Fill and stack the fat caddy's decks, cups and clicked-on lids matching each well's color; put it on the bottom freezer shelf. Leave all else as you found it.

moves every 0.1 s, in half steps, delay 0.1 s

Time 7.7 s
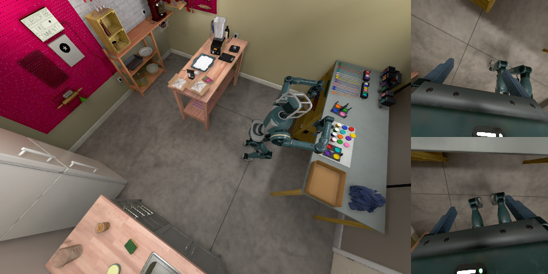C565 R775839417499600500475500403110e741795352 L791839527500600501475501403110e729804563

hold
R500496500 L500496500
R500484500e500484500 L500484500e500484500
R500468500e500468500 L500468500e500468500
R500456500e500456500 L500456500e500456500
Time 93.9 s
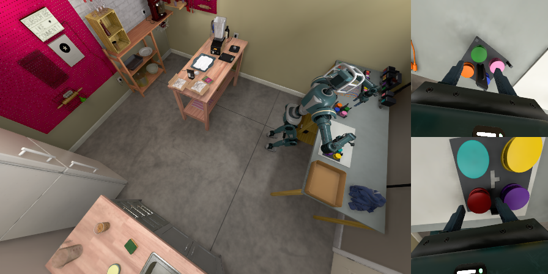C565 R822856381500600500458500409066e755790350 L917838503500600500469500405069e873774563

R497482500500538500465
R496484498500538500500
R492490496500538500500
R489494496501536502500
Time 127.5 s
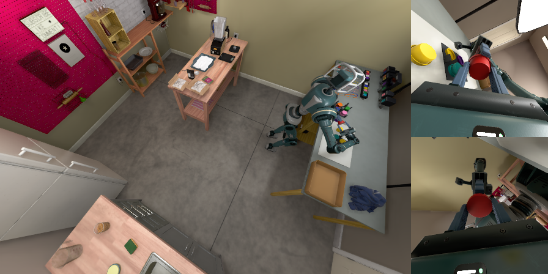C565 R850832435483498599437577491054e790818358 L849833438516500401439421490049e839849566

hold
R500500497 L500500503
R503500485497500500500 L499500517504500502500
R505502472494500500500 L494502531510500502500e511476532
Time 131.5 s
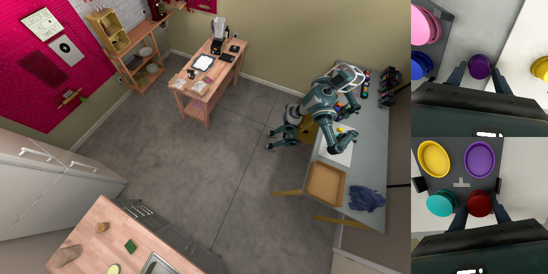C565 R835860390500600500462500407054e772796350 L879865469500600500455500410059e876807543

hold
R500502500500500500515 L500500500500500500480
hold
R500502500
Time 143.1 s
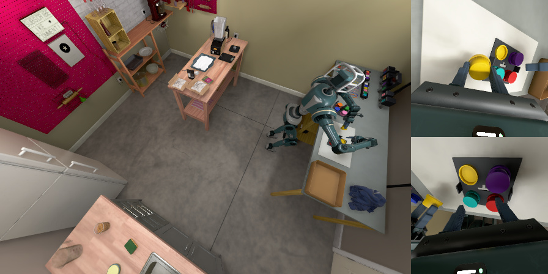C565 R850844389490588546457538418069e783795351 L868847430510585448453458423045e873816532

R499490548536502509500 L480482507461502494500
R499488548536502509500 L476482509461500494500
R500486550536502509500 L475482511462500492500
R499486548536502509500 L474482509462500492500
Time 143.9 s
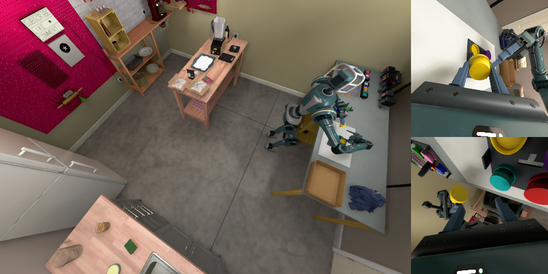C565 R850839409484551584448568449069e786801352 L858839434515542411446428457045e861835555

R499486545536502509500 L475480513462500492500
R500486544535502510500 L476482515461500494500
R500484544535502510500 L478480514464500494500
R501484541535502507500 L479482512469500494500
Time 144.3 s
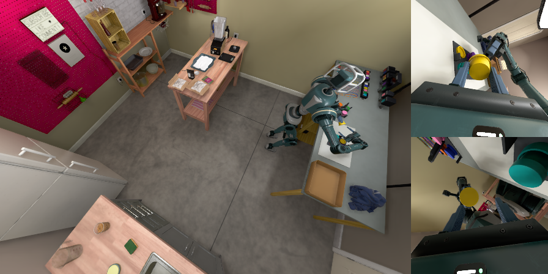C565 R850836418483526595442575469069e788807354 L852835437516515403442422478045e848844563

R501486538532502507500 L485488507481500495500
R500488531526502507500
R500494518517502504500
R501498507
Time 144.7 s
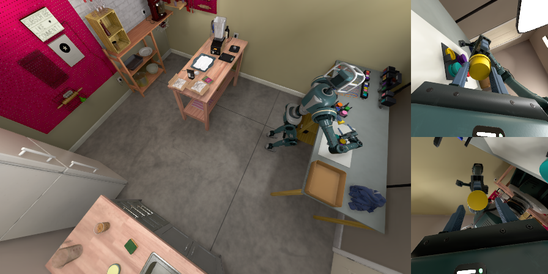C565 R851833427484503599438577487069e790813356 L849832439516500401439421490045e838849566

hold
hold
R498498510500498500500
R495496522503498500500
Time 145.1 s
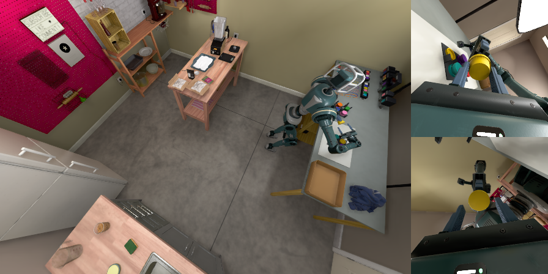C565 R851832427484500599437577490069e790813356 L849832438516500401439421490045e838849566

R495496528
R495498528
R497500524
R497500521
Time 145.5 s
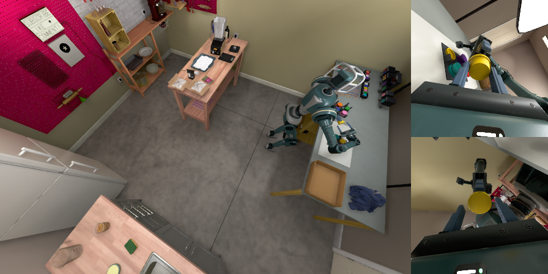C565 R850832433483499599437577490069e790814357 L849832438516500401439421490045e838849566

R497500513
hold
hold
R500500500500500500460
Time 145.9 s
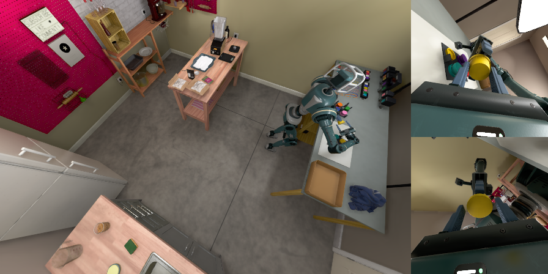C565 R850832435483499599437577490069e791815357 L849832438516500401439421490045e838849566

R500500500500500500460
R500500500500500500460
R500500500500500500460
R500500500500500500490 L500500500498500501514
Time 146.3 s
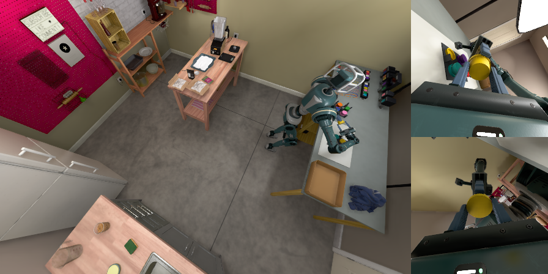C565 R849832435483499599437577490054e791815357 L849832438516500401439421490045e838849566

R500500500500500500490
R500498500500500500490 L500502500500500500500
hold
R500500497 L500500503
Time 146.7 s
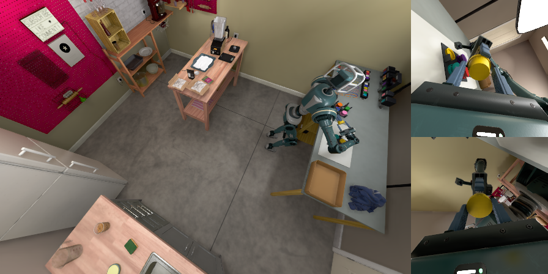C565 R849832435483499599437577490054e791815357 L849832438516500401440421490059e838850566

R501502486e502490496 L499500511
R505502475496500498500e500486494 L497500524
R507504471483498496500 L494500536
R507508471471498493500 L494500542500500503500
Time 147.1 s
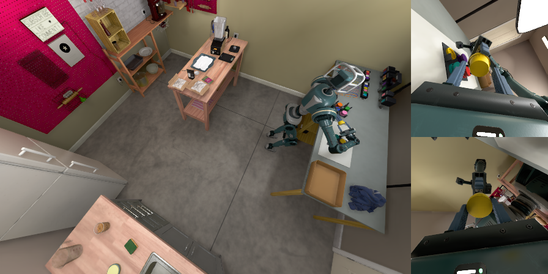C565 R850832433483500599438577489054e791813356 L849833441516500401440421490059e838849568

R506510469467498491500 L501500538496500514500
R506510469467498491500 L508502535493502526500
R507512468465498493500 L513504534493502535500
R511512467464498491500 L514504535494502536500
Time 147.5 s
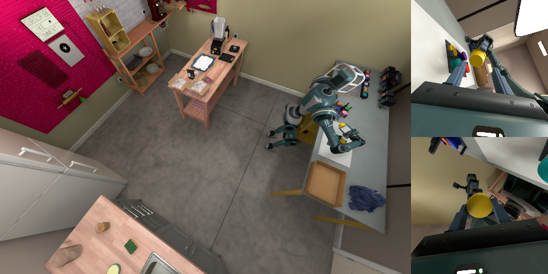C565 R851834426482523596442576471054e790808355 L849833449516500401448415492059e834845577

R511512470465498490500 L514504535492502538500
R509512474467498491500 L512504537492502538500
R506512476467498491500 L514504535492500538500
R508512478465498493500 L515502537491498536500
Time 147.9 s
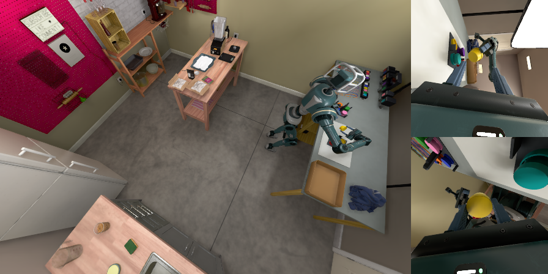C565 R853837420483547586447570452054e791803354 L852834457514499401473404497059e833840585

R509512477465498493500 L515502537490498537500
R511512475465496490500 L515502537490498537500
R511514473465496490500 L515504537490496537500
R512514471464498491500e511478501 L514504538488496536509
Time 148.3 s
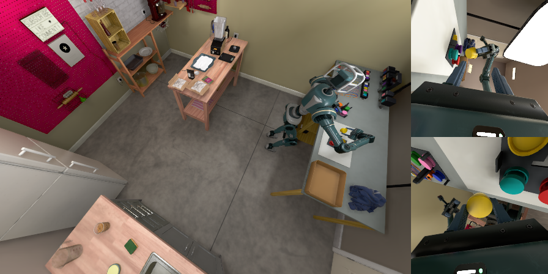C565 R855839415485569571452558434054e792799353 L855834465516497401501400504059e830834592

R512512471465498493500e511476501 L517502538488496536500
R514512470467498491500 L518504540488494536500
R513512468465498490500 L518504540488492536500
R513512468464498491500 L517504538487492534500
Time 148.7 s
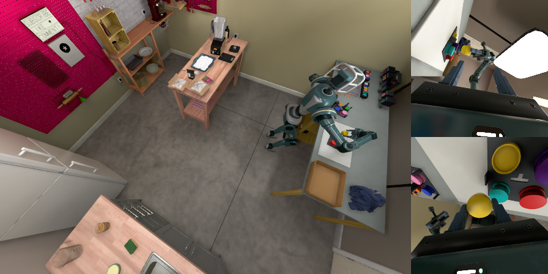C565 R858842409489585551456542420054e794794354 L858835473521494402527405512068e827828598

R514510470464498491500 L517504538487492534500
R514510470465498493500 L518504540488492536500e480474520
R513510468465498493500 L519504541487490534500
R513510468467498491500 L519504541486488533500
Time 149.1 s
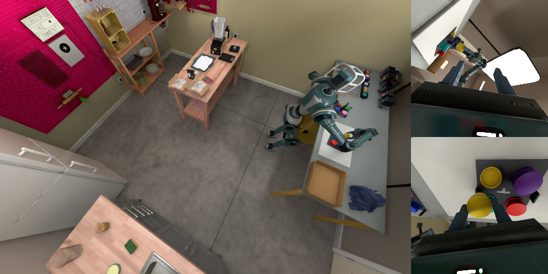C565 R860845402494596527459522411054e797792354 L862836481529492405550416523068e822822603

R514508470467498491500 L520504543486488533500
R514506473469498492500 L519504544486488533500
R507504484481498495500 L519506544486486533500
L520506543486486533500
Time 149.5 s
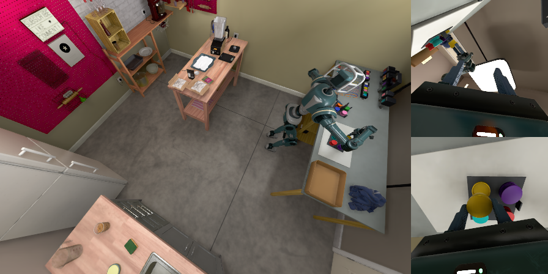C565 R863846396499600503461502408054e800790355 L866836491539491408566434535068e819816607

L522504544486486533500
L521506547485484531500
L521506547483482530500
L523506549483480530500
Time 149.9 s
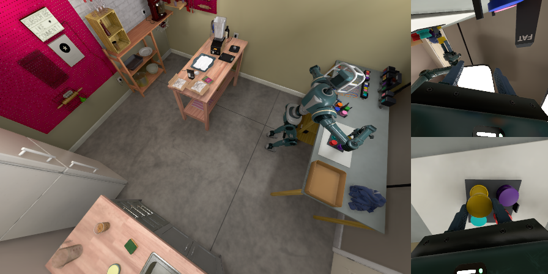C565 R863847395500600500462500408054e800790356 L870837500551492414575456549068e819807610

L521506550485480528500
L522508552485480528500
L524508553483478527500
L524508553483478527500
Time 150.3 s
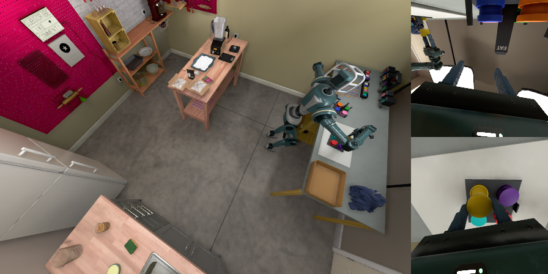C565 R863847395500600500462500408054e800790356 L875839511564495423574479563068e823796611

L520506549485480523500
L515506540489482517500
L509504524493488511500
hold
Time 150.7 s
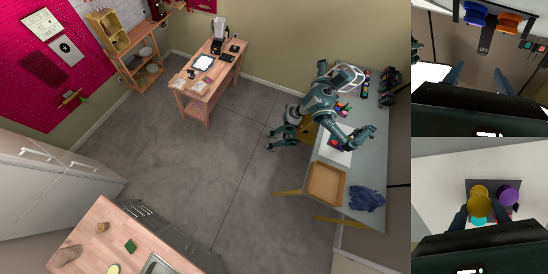C565 R863847395500600500462500408054e800790356 L879840521575499434566498575068e827788610

hold
hold
hold
R500518500
R501538502
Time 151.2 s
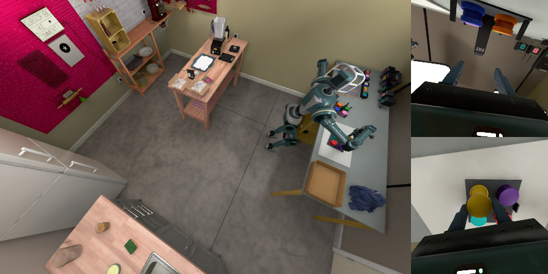C565 R863847395500600500462500408054e800790356 L880840522576500435565500576068e828787610

R503550500 L500500500
R503550500
R500542500
R500530500500500500515
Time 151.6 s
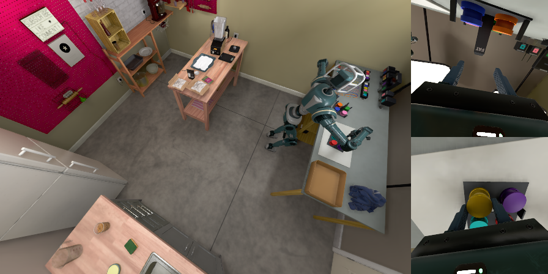C565 R864856395499600500462500408054e801793356 L880840522576500435565500576068e828787610

R500516500
hold
hold
R500496500
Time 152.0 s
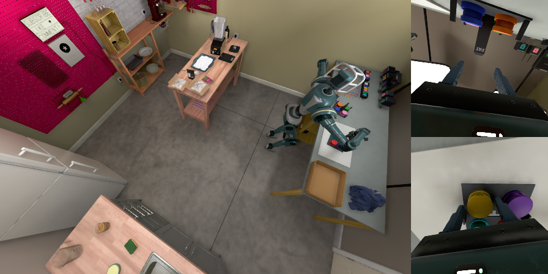C565 R864860395499600500462500408069e801795356 L880840522576500435565500576068e828787610

R499480498
R495464497500502500500
R476458484500508497500
R453464466500514500460
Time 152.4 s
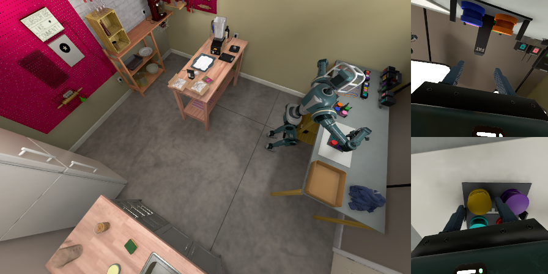C565 R863856395500600500462500408069e801793356 L880840522576500435565500576068e828787610

R433478452500518500460
R423494442500518500460
R420504442500518500464
R427504447501518502500
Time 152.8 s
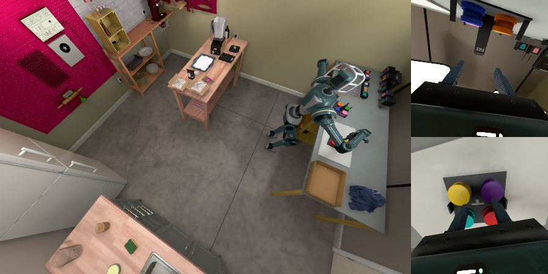C565 R851851386501600500451500413049e785791351 L880840522576500435565500576068e828787610

R445504460501514502500
R464504473500510500500
R481502487
R493500495
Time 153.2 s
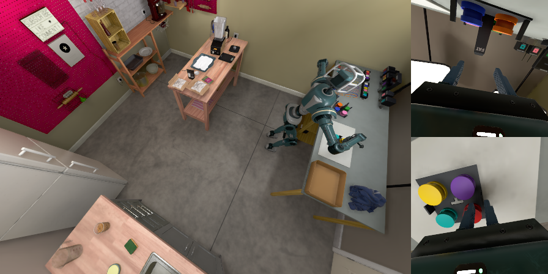C565 R838852377501600500442500418022e769790349 L880840522576500435565500576068e828787610

hold
hold
R500518500
R497538500
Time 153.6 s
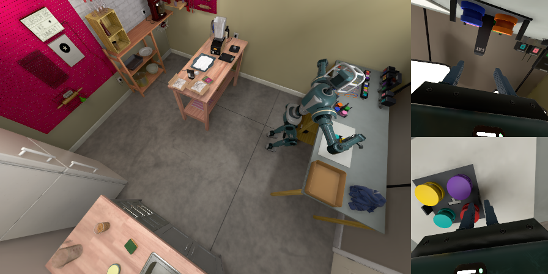C565 R837852376501600500442500419022e768790349 L880840522576500435565500576068e828787610

R497548500
R500546500
R501540502
R500534500
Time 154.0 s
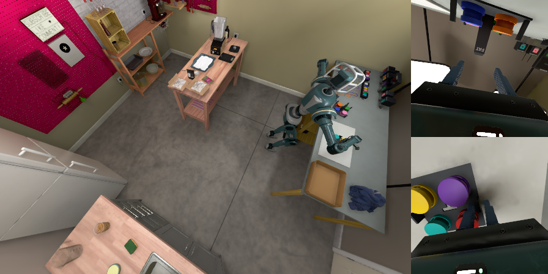C565 R837862376500600500442500419022e769792349 L880840522576500435565500576068e828787610

R500522500
R500508500
hold
R500498500500502500478
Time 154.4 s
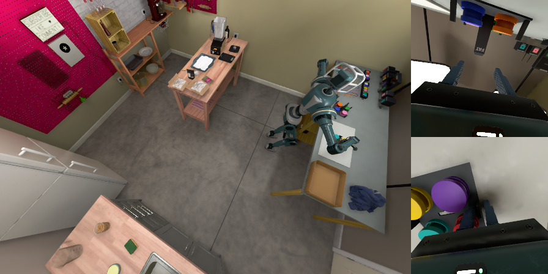C565 R837866376500600500442500419022e770793349 L880840522576500435565500576068e828787610

hold
R500500500
hold
hold
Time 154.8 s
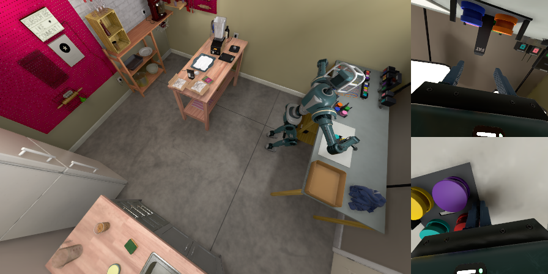C565 R837865376500600500441500419005e770793349 L880840522576500435565500576068e828787610

hold
R500498500
R500486500
R500468500
R502446506e496482498
R506432513
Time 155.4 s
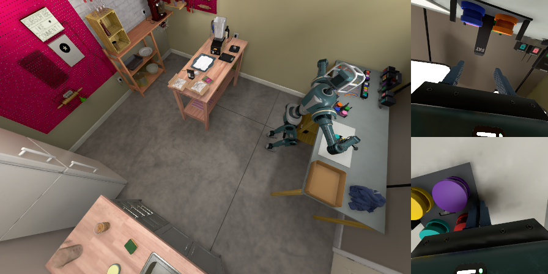C565 R837863376499600499441499419005e770793349 L880840522576500435565500576068e828787610

R514432532502502499500
R524442550
R531460565502502499500
R533472574
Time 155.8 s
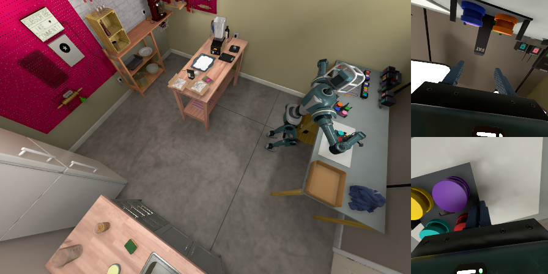C565 R840850382500600499440499420005e774790349 L880840522576500435565500576068e828787610

R534478578503502500500
R536478577
R536478577503502497500
R536478577503502497500e572490523
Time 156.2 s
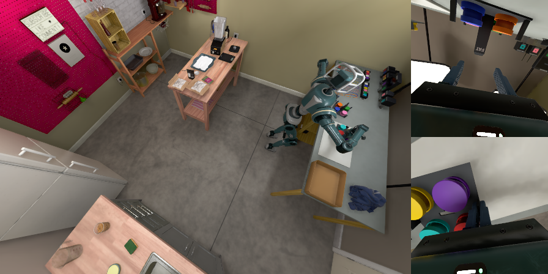C565 R847845398499600499439498421005e790789352 L880840522576500435565500576068e828787610

R536476577502502499500e577488529
R536476577502502499500e574488535
R536476577e568486537
R535474575503502497500
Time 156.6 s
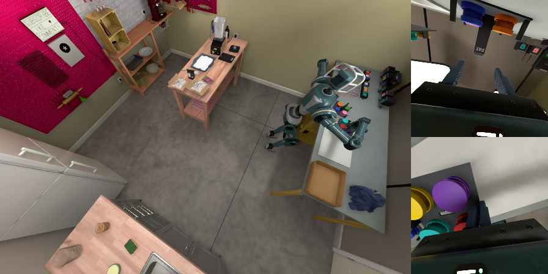C565 R855841414499600499438498422005e807787359 L880840522576500435565500576068e828787610

R535472575
R535470575
R535470575502502499500
R535470575
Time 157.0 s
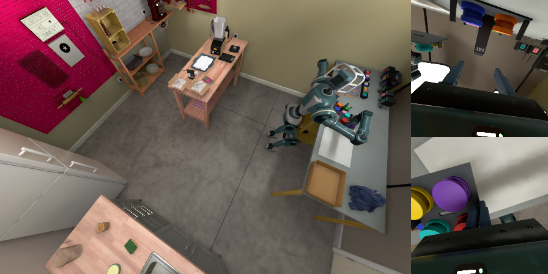C565 R863836430499600499437499422005e821784369 L880840522576500435565500576068e828787610

R536476577
R536484577
R536490577503502497500
R537494578
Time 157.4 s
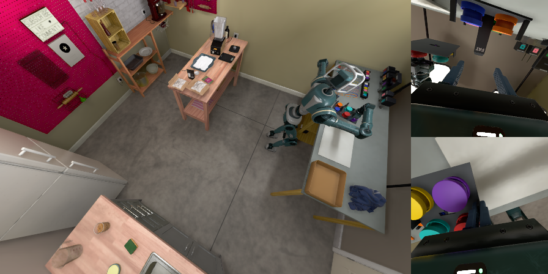C565 R870831446499600499436498423005e833782383 L880840522576500435565500576068e828787610

R536496580
R536498580500502497500
R536498577
R537500576503502497500
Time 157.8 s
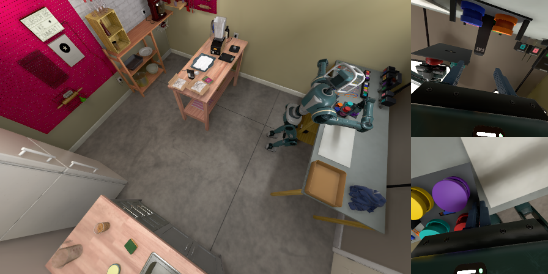C565 R878831463499600499435498424005e842781399 L880840522576500435565500576068e828787610

R534502568
R529504559
R525506552
R521508547
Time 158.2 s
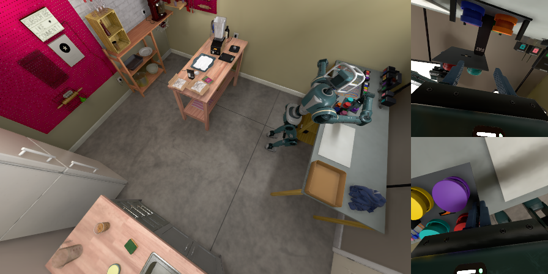C565 R885831477499600499434498425005e846781415 L880840522576500435565500576068e828787610

R517508538502502496500
R513508528
R507504515
hold
